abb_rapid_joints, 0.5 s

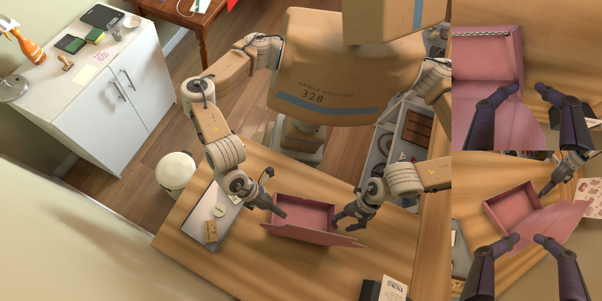R joints 103 30 -88 71 -69 32 83, 498 -128 999, 4 63 -78, 51 66 56, 22, tips 0 -20 146, 0 19 146. L joints 98 18 -104 96 -69 -15 78, 473 133 845, 34 -8 -94, 1 100 -8, 26, tips 0 22 146, 0 -21 146. Torso joints 444. Base. Camera 671 -244 1723, -42 -10 -90, -21 98 -1
T_ROB_R: MoveAbsJ [102.6,30.4,-87.7,71.5,-68.7,31.8,82.6], vmax, fine, tool0;
T_ROB_R: g_MoveTo 22.2;
T_ROB_R: Set_thumb [0.0,-19.6,146.1];
T_ROB_R: Set_index [0.0,19.2,146.3];
T_ROB_L: MoveAbsJ [97.6,17.8,-103.8,96.2,-68.7,-14.8,77.7], vmax, fine, tool0;
T_ROB_L: g_MoveTo 26.4;
T_ROB_L: Set_thumb [0.0,21.7,146.0];
T_ROB_L: Set_index [0.0,-21.3,146.4];
Set_torso [444.1];
Set_base [0.0,0.0,0.0];

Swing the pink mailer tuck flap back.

T_ROB_R: MoveAbsJ [104.1,25.6,-91.0,54.0,-71.9,44.7,106.2], vmax, fine, tool0;
T_ROB_R: Set_thumb [0.0,-19.6,145.5];
T_ROB_R: Set_index [0.0,19.3,146.2];
T_ROB_L: MoveAbsJ [97.1,17.0,-104.4,95.3,-68.6,-15.2,77.6], vmax, fine, tool0;
T_ROB_L: g_MoveTo 38.7;
T_ROB_L: Set_thumb [0.0,21.9,146.1];
T_ROB_L: Set_index [0.0,-33.0,149.6];
